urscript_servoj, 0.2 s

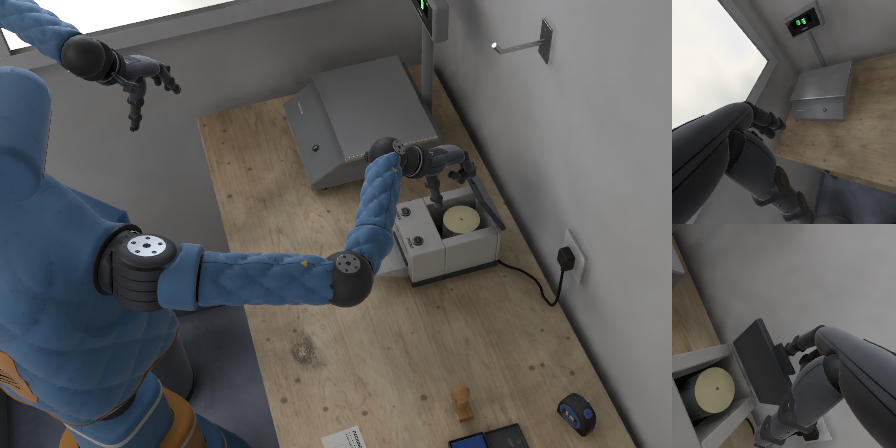R joints 70 62 -71 83 31 -64 45, 608 -544 242, 9 -39 -92, 93 -30 22, 65, tips 17 -9 123, 29 101 125, 6 44 75, -13 40 66. L joints 127 15 -88 116 90 -92 101, 365 -9 456, 0 0 -100, -100 0 0, 96, tips 17 13 122, 29 -106 123, 6 -107 125, -18 -107 121. Torso joints 525. Camera -532 -1017 1610, 53 36 -77, 49 -87 -7
servoj([1.2191, 1.0855, -1.2410, 1.4545, 0.5450, -1.1097, 0.7931]) # right
rq_move(83) # right
set_thumb([0.017, -0.009, 0.123]) # right
set_index([0.029, 0.101, 0.125]) # right
set_middle([0.006, 0.044, 0.075]) # right
set_ring([-0.013, 0.040, 0.066]) # right
servoj([2.2196, 0.2672, -1.5363, 2.0221, 1.5702, -1.6053, 1.7567]) # left
rq_move(0) # left
set_thumb([0.017, 0.013, 0.122]) # left
set_index([0.029, -0.106, 0.123]) # left
set_middle([0.006, -0.107, 0.125]) # left
set_ring([-0.018, -0.107, 0.121]) # left
set_torso([0.525])

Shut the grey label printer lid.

servoj([1.2090, 1.1216, -1.2760, 1.5703, 0.6363, -1.1795, 0.8426]) # right
rq_move(84) # right
set_thumb([0.017, -0.008, 0.123]) # right
set_middle([0.006, 0.044, 0.074]) # right
set_ring([-0.013, 0.041, 0.066]) # right
servoj([2.2195, 0.2658, -1.5366, 2.0211, 1.5697, -1.6051, 1.7566]) # left
